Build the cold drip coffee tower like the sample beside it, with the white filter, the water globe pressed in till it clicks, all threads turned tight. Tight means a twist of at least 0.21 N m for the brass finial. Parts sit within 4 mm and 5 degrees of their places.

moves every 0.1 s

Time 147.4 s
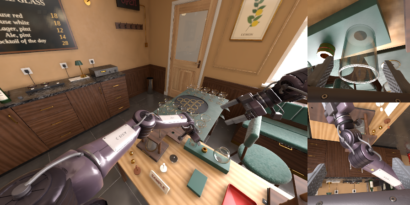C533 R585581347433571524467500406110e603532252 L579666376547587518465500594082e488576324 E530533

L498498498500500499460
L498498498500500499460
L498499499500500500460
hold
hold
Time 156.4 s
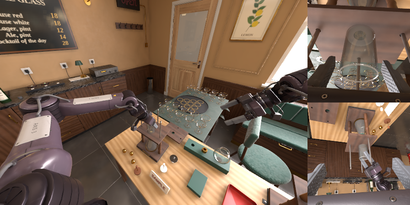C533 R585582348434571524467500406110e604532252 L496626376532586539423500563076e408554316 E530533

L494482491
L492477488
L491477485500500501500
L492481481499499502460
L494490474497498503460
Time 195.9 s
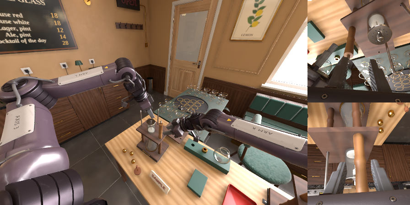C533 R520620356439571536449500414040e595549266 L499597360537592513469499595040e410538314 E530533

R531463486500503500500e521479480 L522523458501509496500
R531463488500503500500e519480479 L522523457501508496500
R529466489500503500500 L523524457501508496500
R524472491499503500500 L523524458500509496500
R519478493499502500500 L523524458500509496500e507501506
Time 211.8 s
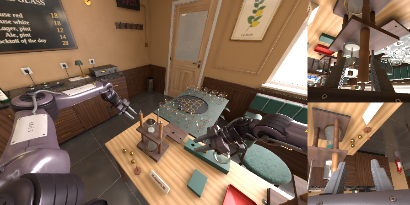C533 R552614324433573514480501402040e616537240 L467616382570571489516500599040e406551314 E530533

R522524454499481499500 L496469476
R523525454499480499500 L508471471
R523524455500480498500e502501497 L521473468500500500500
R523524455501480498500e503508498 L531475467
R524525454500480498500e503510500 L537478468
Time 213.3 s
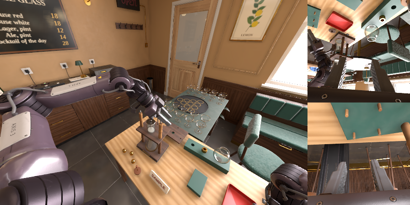C533 R592656252462578450580501440040e623549232 L521586340570571489516499599040e404546312 E530533

R528521460498488501500e503511496 L519494487
R531520462497492502500e504515494 L513495491
R530519464496495502500 L507497495
R526518467496496502500
R519517472497498502500 L499499499
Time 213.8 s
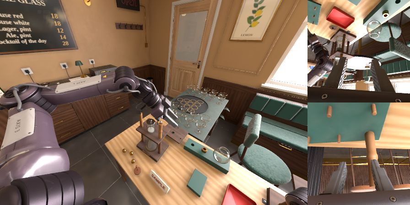C533 R608667232465573441587501450040e624556229 L526584337570571489516500599040e407543315 E530533

R511515477498499501500
R505512482498499500500
R500509488
R498506494500500500500
R498502497
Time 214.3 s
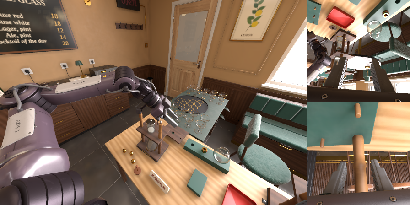C533 R610673225465571439587500451040e625560228 L526584337570571489516499599040e407543314 E530533

hold
hold
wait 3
L498500500
hold
hold
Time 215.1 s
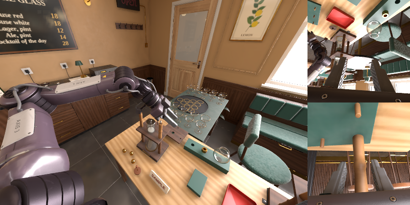C533 R610673225465571439587500451040e625560227 L526584337570571489516499599040e407543314 E530533

hold
R498503496e501507498
R497507493e502512495
R495511489e502514494
R493513487500500500500
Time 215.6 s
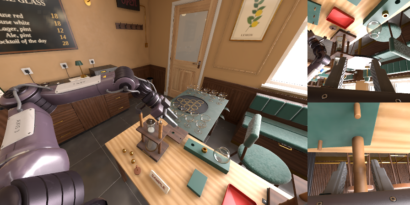C533 R609676223465571439587500451040e626564225 L526584337570571489516500599040e407543314 E530533

R493511488
R494509491e500509496
R495507493e500509494
R497505494e500508496
R498503497
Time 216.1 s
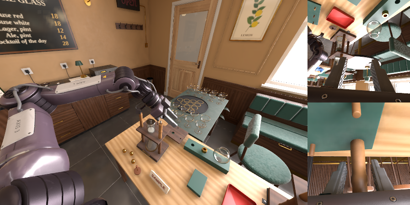C533 R606681218465571438587500451040e626569221 L526585337570571489516499599040e407543314 E530533

hold
hold
R500499499500500500460
hold
hold
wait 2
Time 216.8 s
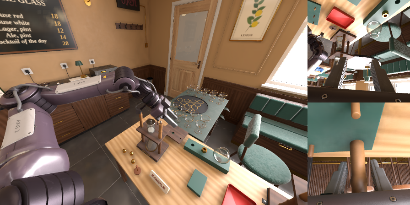C533 R606681218465571438587500451030e626569221 L526585337570571489516500599040e407543314 E530533

hold
hold
hold
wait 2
R499495499
R499490499
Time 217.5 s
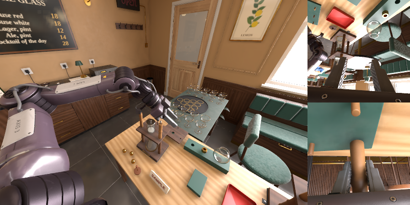C533 R606680218465571438587500451023e626569221 L526585337570571489516500599040e407543314 E530533

R499486499
R499484500
R500483499
R500483499
R499486499
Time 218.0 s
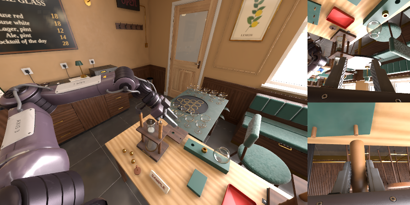C533 R606671218465571439587500451023e627563216 L526585337570571489516499599040e407543314 E530533

R499490499
R500494499
hold
hold
hold
B501502500
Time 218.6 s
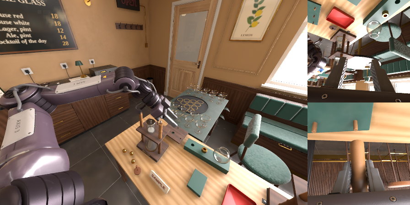C533 R606670218465571438587500451023e628562215 L526585337570571489516500599040e407543314 E530533

B503509500
B507519500
B511529500
R496498503 B514537500
B517545500
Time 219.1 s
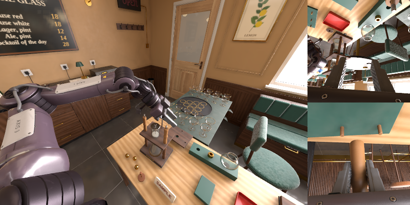C533 R605670219465571439587500451023e627562216 L525585338570571489516499599040e406544315 E530533

B520551500
B521556500
B522559500
B523561500
B523561500
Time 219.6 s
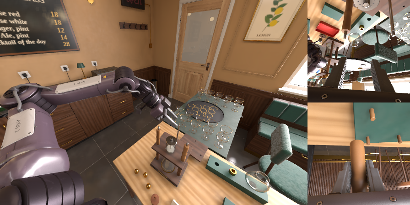C533 R606670218465571439587500451023e630562212 L526584338570571489516499599040e410543312 E530533

B523560500
B522557500
B520552500
B517546500
B515539501
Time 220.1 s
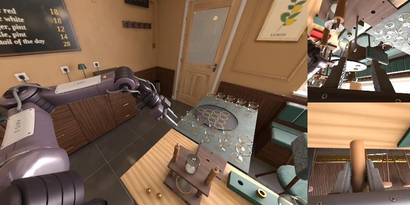C533 R606669217465571438587500451023e628562214 L526585337570571489516500599040e408543313 E530533

B512532500
B508523500
B505513500
hold
hold
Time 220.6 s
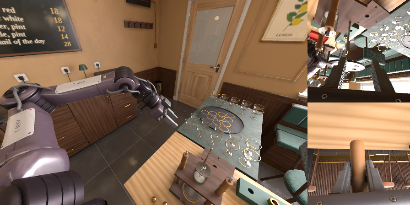C533 R607669217465571438587500451023e628562214 L526585337570571489516500599040e408543314 E530533

hold
hold
hold
hold
E488510
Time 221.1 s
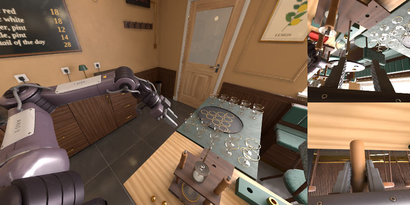C533 R606670218465571438587500451023e628562215 L526585337570571489516500599040e407543314 E530533

E464530
E438552
E428561
E440550
hold
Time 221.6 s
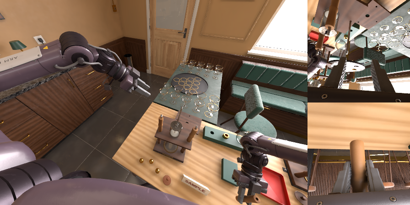C548 R604664251485571431598500479023e626557255 L493579342570571510487499599040e386538285 E513547

hold
hold
hold
hold
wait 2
R497495503500501500500
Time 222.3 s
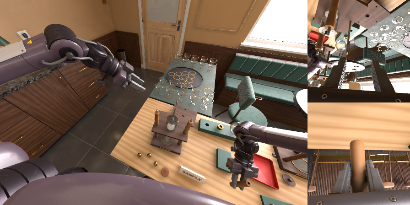C549 R604664254487571430598500481023e625556259 L489579342570571512484499599040e384537281 E511549

R493490508500503500500
R488484514500504499500
R483477520500506500500
R479471527500508500500e496487510
R476467531500509500500e491481515
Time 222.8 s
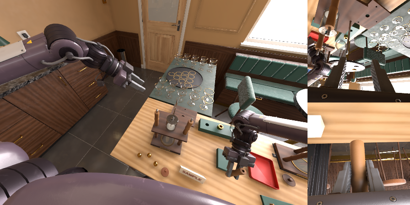C549 R595652266479571433595500470023e624552261 L489579342570571512484499599040e384537281 E511549

R474465533499510500500e490478517
R474464533499510500500e489479516
R475464533500510500500e487479515
R475465533500510500500e485477515
R474465533500510501500e482474516
